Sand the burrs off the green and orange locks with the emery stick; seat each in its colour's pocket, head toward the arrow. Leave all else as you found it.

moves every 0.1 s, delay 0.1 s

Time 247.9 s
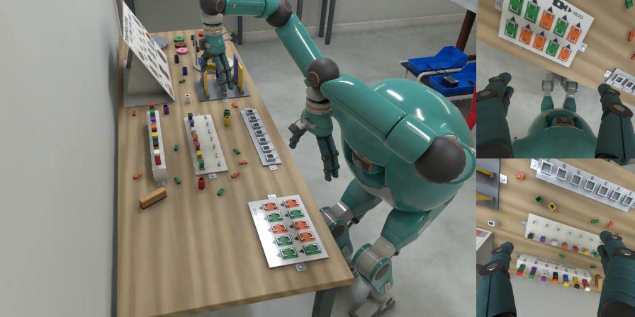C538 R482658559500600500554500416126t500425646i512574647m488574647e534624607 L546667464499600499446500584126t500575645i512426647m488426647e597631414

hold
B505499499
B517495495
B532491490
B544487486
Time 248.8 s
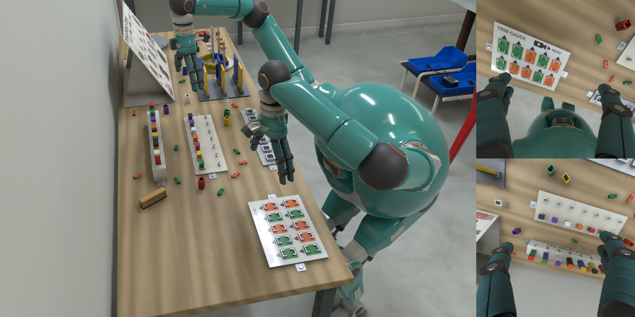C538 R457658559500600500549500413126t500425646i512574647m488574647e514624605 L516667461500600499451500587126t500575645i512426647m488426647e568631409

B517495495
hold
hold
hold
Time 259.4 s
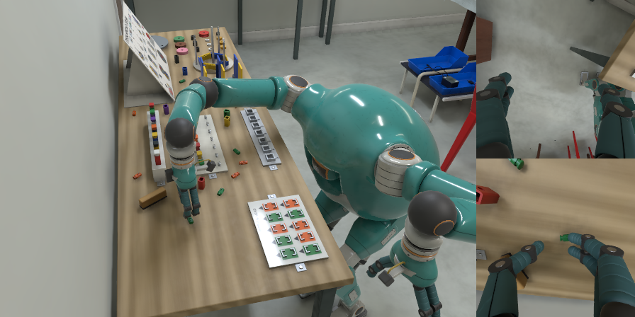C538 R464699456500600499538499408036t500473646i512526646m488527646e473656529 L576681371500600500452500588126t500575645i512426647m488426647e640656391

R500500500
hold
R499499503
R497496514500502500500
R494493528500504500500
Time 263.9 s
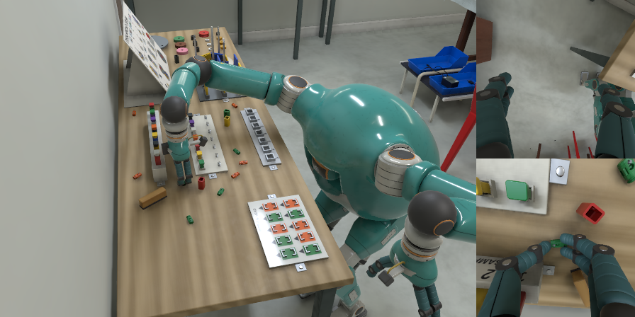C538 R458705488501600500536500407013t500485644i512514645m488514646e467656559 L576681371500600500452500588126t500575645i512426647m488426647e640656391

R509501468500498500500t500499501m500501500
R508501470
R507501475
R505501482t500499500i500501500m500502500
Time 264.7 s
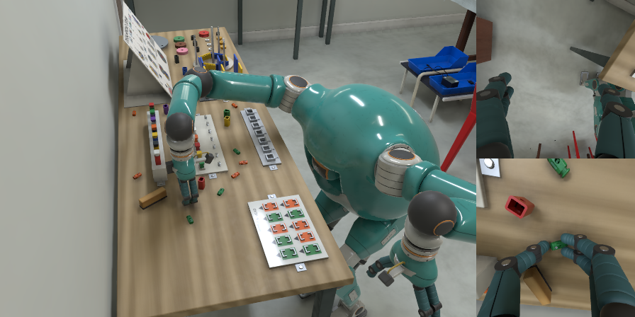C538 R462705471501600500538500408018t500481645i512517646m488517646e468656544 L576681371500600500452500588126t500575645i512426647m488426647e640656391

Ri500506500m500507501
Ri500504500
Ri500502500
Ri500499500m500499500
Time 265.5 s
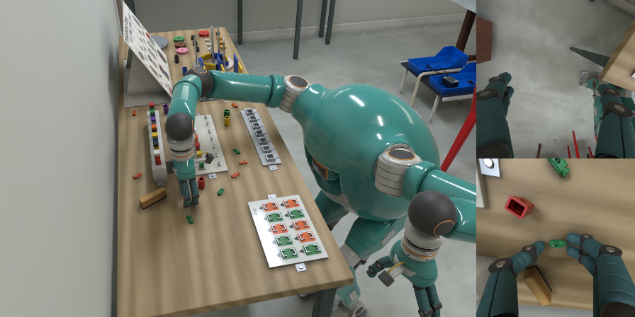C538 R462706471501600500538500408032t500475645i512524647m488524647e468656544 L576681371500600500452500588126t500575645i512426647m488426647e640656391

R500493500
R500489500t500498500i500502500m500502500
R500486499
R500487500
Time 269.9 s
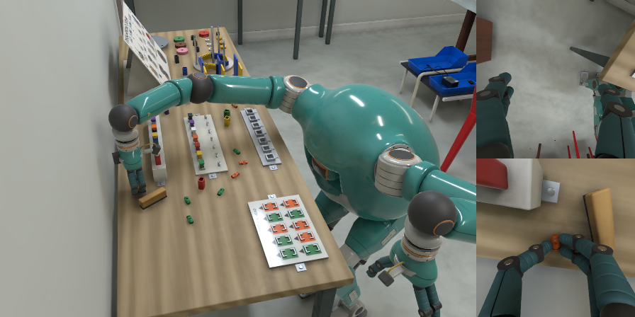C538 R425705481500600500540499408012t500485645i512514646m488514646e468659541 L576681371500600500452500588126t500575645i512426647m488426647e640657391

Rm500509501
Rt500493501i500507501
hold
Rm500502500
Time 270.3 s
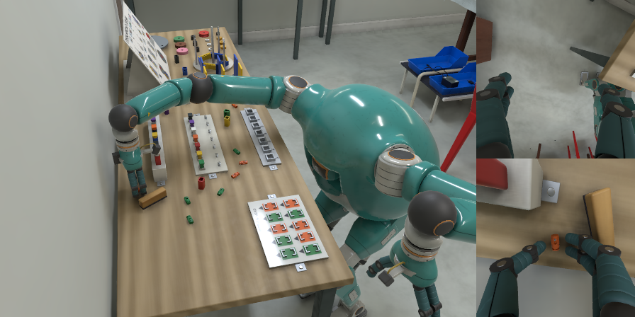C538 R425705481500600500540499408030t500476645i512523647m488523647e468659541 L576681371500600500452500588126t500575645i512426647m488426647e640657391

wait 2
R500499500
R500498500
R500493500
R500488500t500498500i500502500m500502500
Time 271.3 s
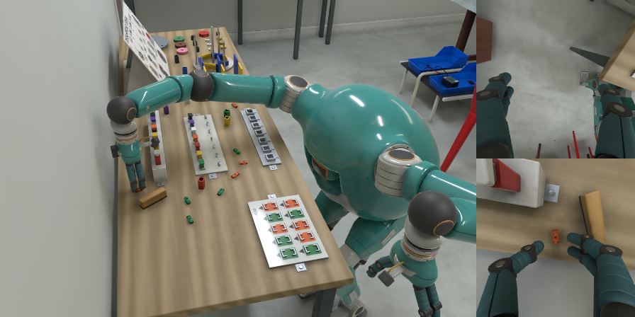C538 R425699481500600499540499408035t500473646i512525647m488526647e470656539 L576681371500600500452500588126t500575645i512426647m488426647e640657391

hold
R507495496500496500500
R515491490500491500500
R525489484500486500500
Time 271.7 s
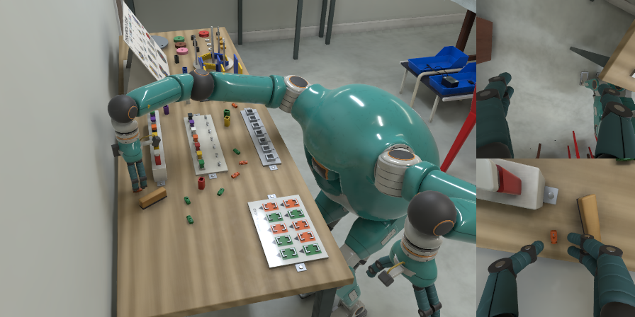C538 R427698480500600499544499410035t500473646i512526647m488526647e470656539 L576681371500600500452500588126t500575645i512426647m488426647e640657391

R530491481500484500500
R529495483500484500500
R523500486500487500500
R513502492500493500500
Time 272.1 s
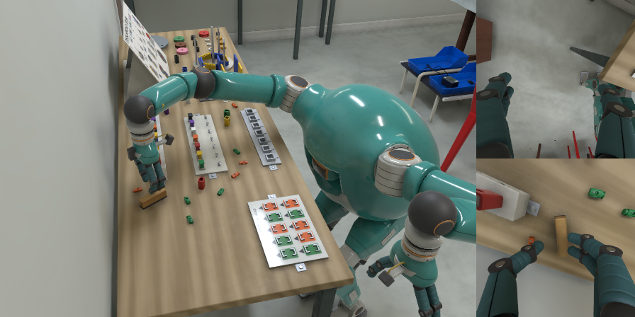C538 R439695473500600500563500422036t500473646i512526647m488526647e471654538 L576681371500600500452500588126t500575645i512426647m488426647e640657391

hold
hold
hold
R499512501
R498523502500501499500t500505500i500495500m500496500
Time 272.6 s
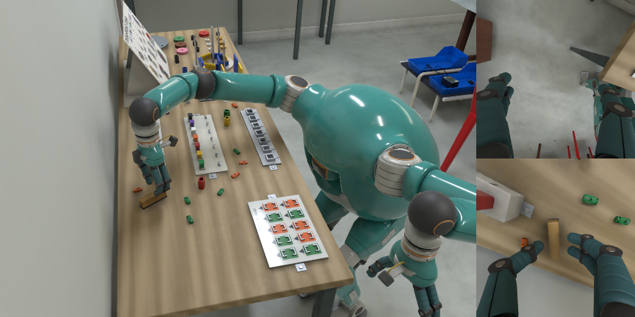C538 R441695472500600499566500425036t500473646i512526647m488526647e470655538 L576681371500600500452500588126t500575645i512426647m488426647e640657391

R498521502t500506500i500494500m500495500
R499511501t500506500m500495500
R501504500t500506500i500494500m500495500
R501502500t500506500i500494500m500495500
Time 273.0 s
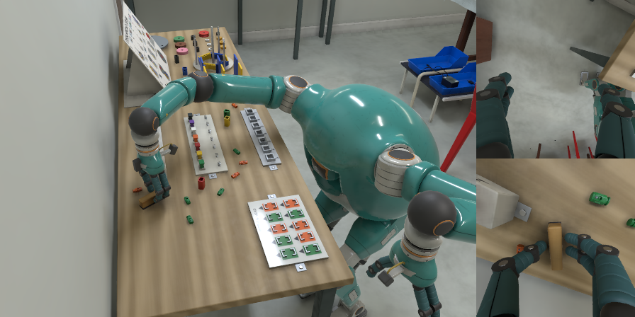C538 R440703472501600500565499424026t500478646i512521647m488522647e469657540 L576681371500600500452500588126t500575645i512426647m488426647e640657391

Rt500506500i500494500m500495500
Rt500506500i500494500m500495500
Rt500500499i500499499m500495500
Rt500506498i500494498m500496499
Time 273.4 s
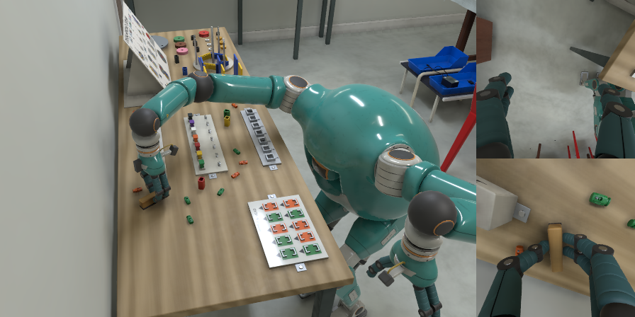C538 R441703472501600500565499424017t500482646i512517647m488517647e469658540 L576681371500600500452500588126t500575645i512426647m488426647e640657391

R500500500t500516493i500487495m500489496
R500493500t500526487i500481492m500484492
R501486498t500527486i500479491m500482492
R507483490499499501500m500481492
R514484480498497502500i500478491m500481492
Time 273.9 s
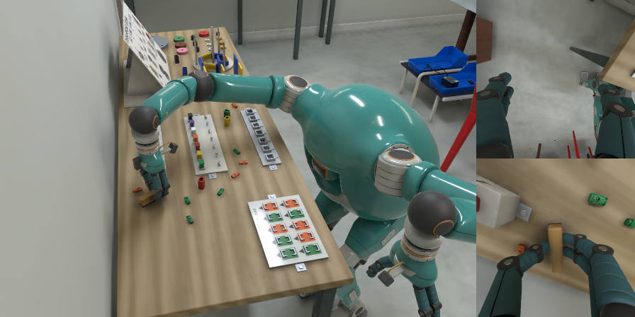C538 R441700472501600500565499424014t500485645i512516647m488516646e470656539 L576681371500600500452500588126t500575645i512426647m488426647e640657391

R522484468497495504500
R528484460496494504500
R532491455496494504500
R532498455495494505500
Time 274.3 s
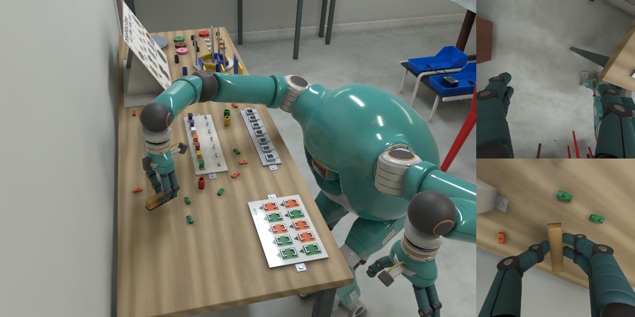C538 R451693457496600495571499429014t500485645i512516647m488516646e475652528 L576681371500600500452500588126t500575645i512426647m488426647e640657391

R528504461496494504500
R521505470497495503500
R511504484
R504502495499499500500
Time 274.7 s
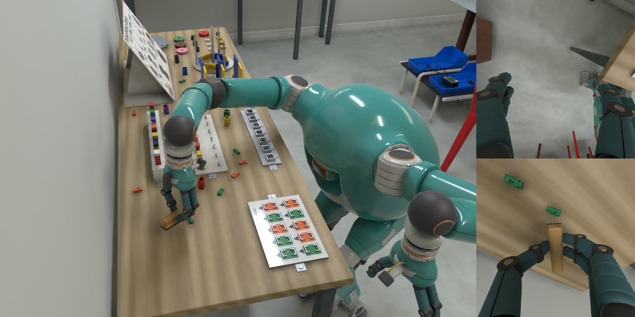C538 R461694443491599490576500434014t500485645i512516647m488516646e479653520 L576681371500600500452500588126t500575645i512426647m488426647e640657391

hold
hold
R501501501
R505508507
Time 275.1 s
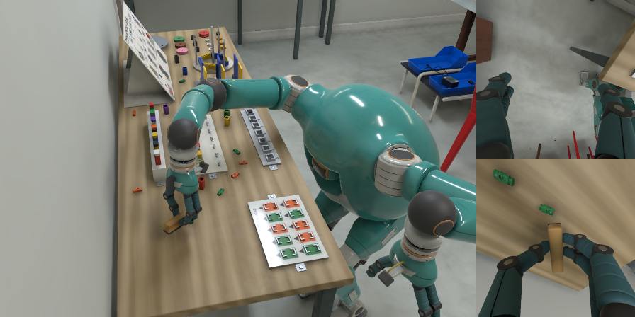C538 R462694442491599489576500435014t500485645i512516647m488516646e479653520 L576681371500600500452500588126t500575645i512426647m488426647e640657391

R508515513501500499500
R506513511
R503506504
R501502500
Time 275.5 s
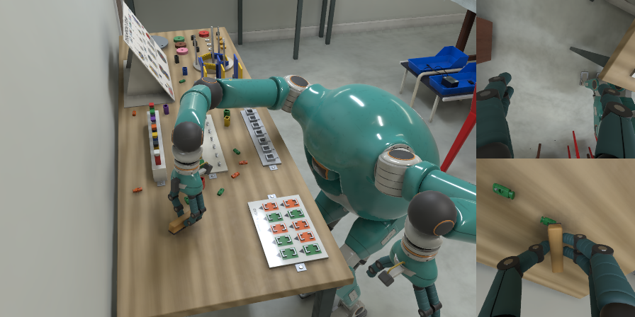C538 R464699445492599490576500435014t500485645i512516647m488516646e476655524 L576681371500600500452500588126t500575645i512426647m488426647e640657391

R501502500
R505503505
R509504511
R511505514
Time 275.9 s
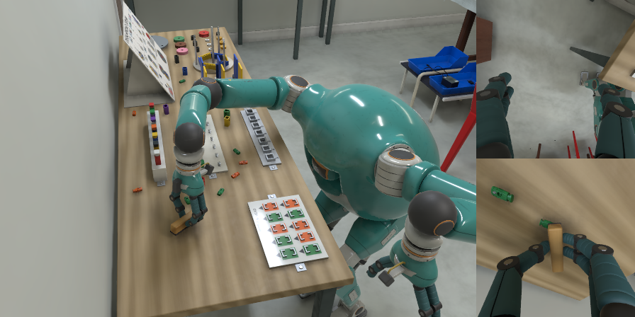C538 R466700447492599490576500435014t500485645i512516647m488516646e475655526 L576681371500600500452500588126t500575645i512426647m488426647e640657391

R512505515t500524488m500480491
R512505515
R511505513
R507504508
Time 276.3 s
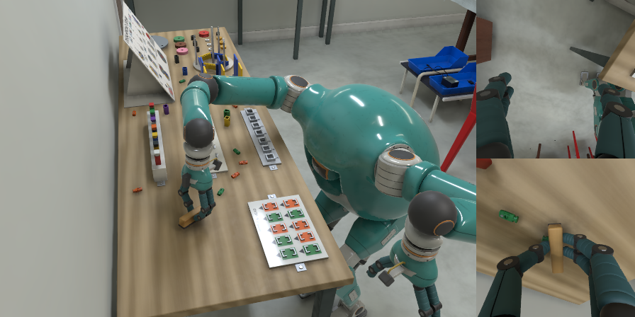C538 R471701452492599490576500435014t500485645i512516647m488516646e473655531 L576681371500600500452500588126t500575645i512426647m488426647e640657391

hold
hold
hold
R499494500
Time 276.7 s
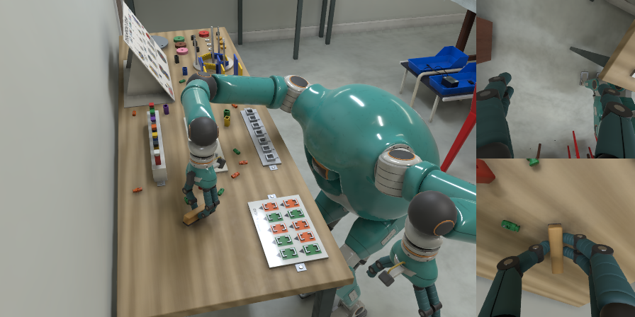C538 R472701454492599490576500435014t500485645i512516647m488516646e472655533 L576681371500600500452500588126t500575645i512426647m488426647e640657391

R498487501500498500500
R489484506499489500500
R478486512500479500500
R466486517501468500500
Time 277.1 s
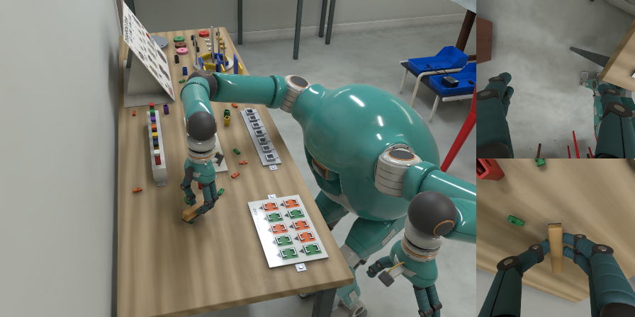C538 R469696456493599488583499444014t500485645i512516647m488516646e471653536 L576681371500600500452500588126t500575645i512426647m488426647e640657391

R459486520500461500500
R456489523500457500500
R455495523500456501500
R455502523500456501500
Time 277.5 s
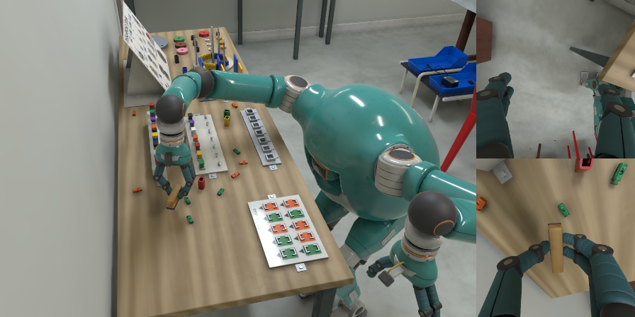C538 R454691463500599486599499490014t500485645i512516647m488516646e469655541 L576681371500600500452500588126t500575645i512426647m488426647e640657391

R457507522500457500500
R464509519501463500500
R472508514500471501500
R485505508500483501500
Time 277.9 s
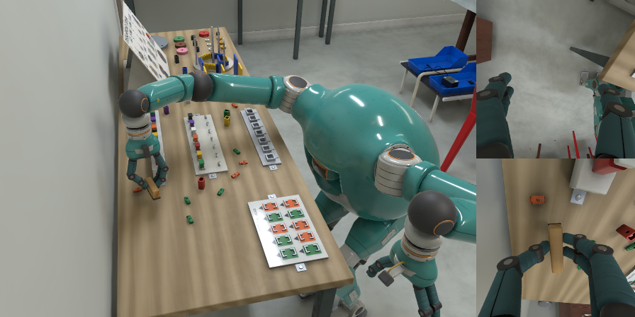C538 R435694473509599488585499553014t500485645i512516647m488516646e469658540 L576681371500600500452500588126t500575645i512426647m488426647e640657391

R495502503
hold
hold
hold
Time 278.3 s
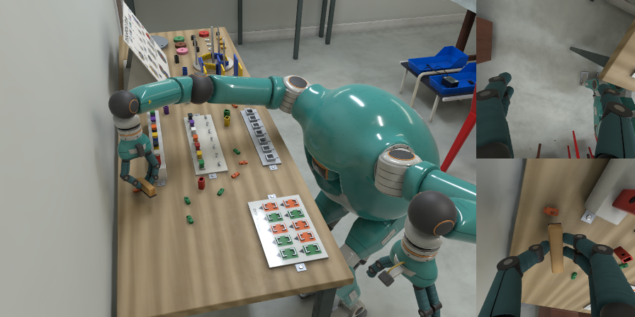C538 R433695475509599488579500561014t500485645i512516647m488516646e469658539 L576681371500600500452500588126t500575645i512426647m488426647e640657391

hold
R497505503500500501500i500478489
R492514509501500502500
R492516510502500502500
R496510505
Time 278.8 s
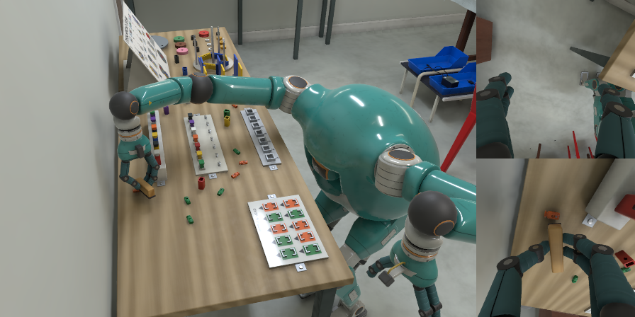C538 R431697477508599489579501561014t500485645i512516647m488516646e468660541 L576681371500600500452500588126t500575645i512426647m488426647e640657391

R496504504
R493504509
R489504514
R488505516
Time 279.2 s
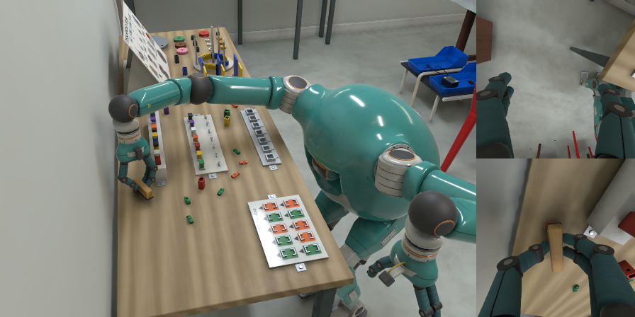C538 R429700479507599490579501561014t500485645i512515646m488516646e467661543 L576681371500600500452500588126t500575645i512426647m488426647e640657391

R488506516
R488506516
R490505512
hold
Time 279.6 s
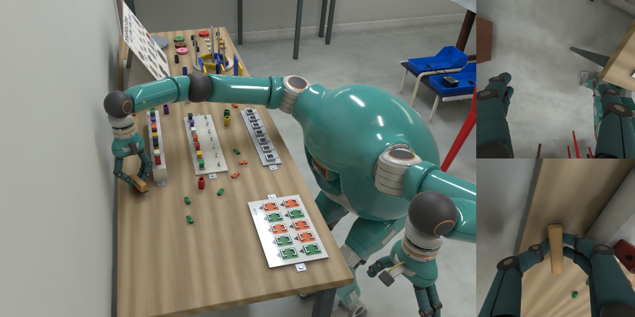C538 R424701486507599490579501561014t500485645i512516646m488516646e467661547 L576681371500600500452500588126t500575645i512426647m488426647e640657391

hold
hold
R500491502
R501479506501501500500
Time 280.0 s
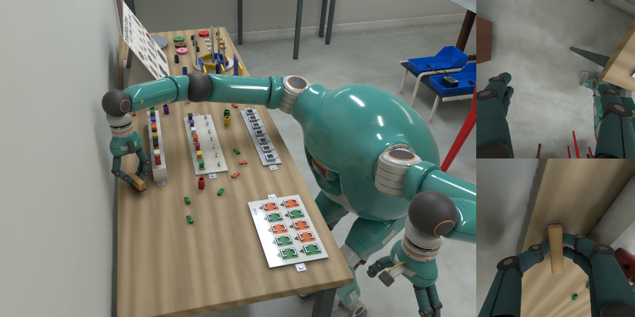C538 R423701487507599490579501561014t500485645i512516646m488516646e467662547 L576681371500600500452500588126t500575645i512426647m488426647e640657391

R501467516500505500500
R500464528500513500500
R497469539500528501500
R495478546500542501500
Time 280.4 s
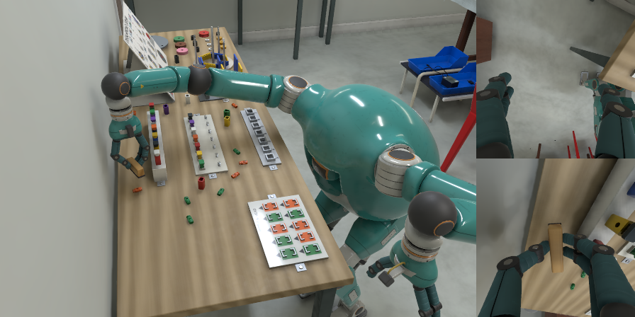C538 R423689494506599489585501553014t500485645i512516646m488516646e467656552 L576681371500600500452500588126t500575645i512426647m488426647e640657391

R493487551499550501500
R492492552499551501500
R491495552500551501500
R490496551500551500500
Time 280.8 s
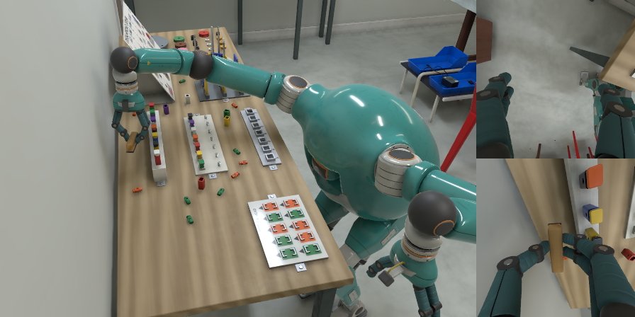C538 R420682515496599488599502488014t500485645i512516646m488516646e468654572 L576681371500600500452500588126t500575645i512426647m488426647e640657391

R490498551500551500500e510496532
R489499552501551501500
R489500552501551501500
R489502551501551500500
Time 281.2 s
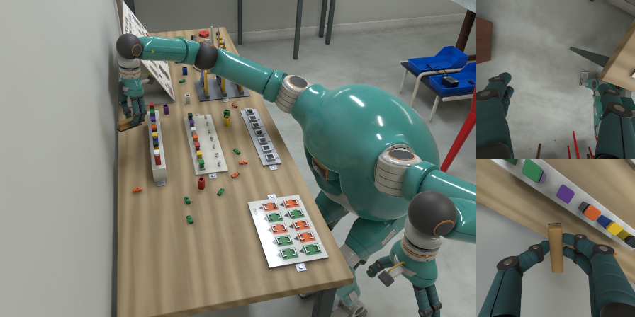C538 R416681538489599495564503423014t500485645i512516646m488516646e472653587 L576681371500600500452500588126t500575645i512426647m488426647e640657391

R488504551501552500500
R487506550501551501500
R486509550501547501500
R484513550501540500500
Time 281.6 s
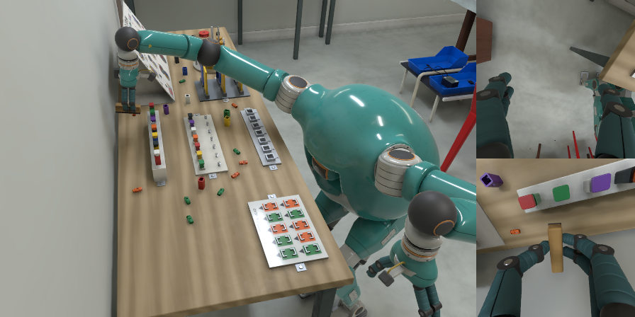C538 R410684562489599506485505401014t500485645i512516646m488516646e475654594 L576681371500600500452500588126t500575645i512426647m488426647e640657391

R483519551501524500500
R483523549
R486518540
R490510528
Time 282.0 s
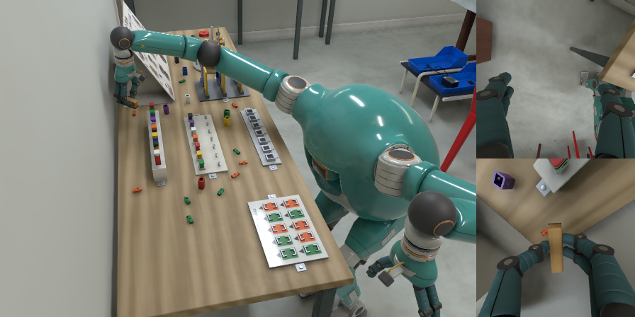C538 R404691582492599510456505410014t500485645i512516646m488516646e475656597 L576681371500600500452500588126t500575645i512426647m488426647e640657391

R493505518
R496503512
R498502506
hold
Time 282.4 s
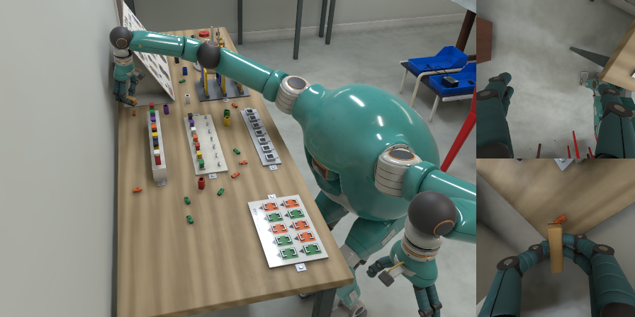C538 R400694591492599510457505410014t500485645i512516646m488516646e475658597 L576681371500600500452500588126t500575645i512426647m488426647e640657391

Rt500524489i500479491m500480491
hold
R500501499
R499506492499501500500
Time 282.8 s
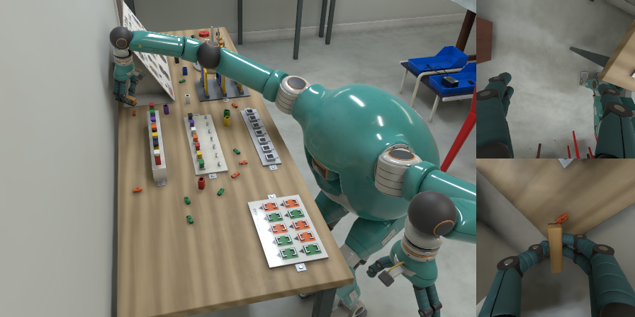C538 R400694591492599510457505410014t500485645i512515646m488516646e475658597 L576681371500600500452500588126t500575645i512426647m488426647e640657391

R498511486498501501500
R500514487498500502500
R503513493498500502500
R503508497
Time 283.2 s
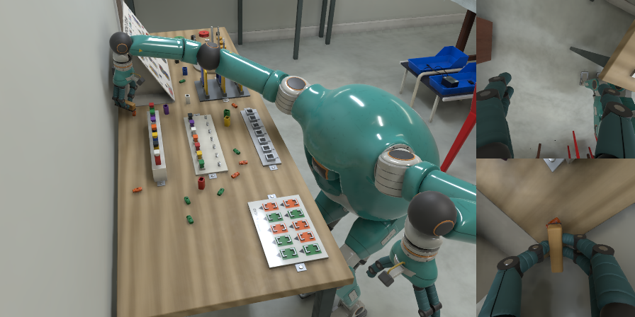C538 R400698587490599508456503410014t500485645i512515646m488516646e475659598 L576682371500600500452500588126t500575645i512426647m488426647e640657391

R501504499
hold
R500502500
R506502497
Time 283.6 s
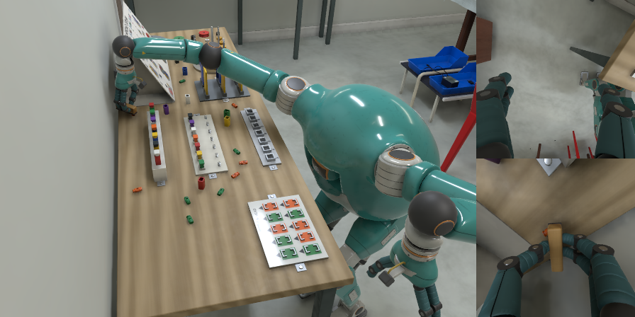C538 R401700586489599507456501410014t500485645i512515646m488516646e476660600 L576681371500600500452500588126t500575645i512426647m488426647e640657391

R512503494
R516504494
R516504493
R516504493
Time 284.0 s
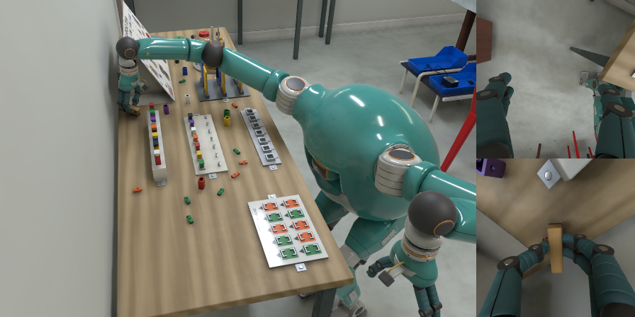C538 R405701584489599507456502410014t500485645i512515646m488516646e479660604 L576681371500600500452500588126t500575645i512426647m488426647e640657391

R515504493
R510502495
hold
hold
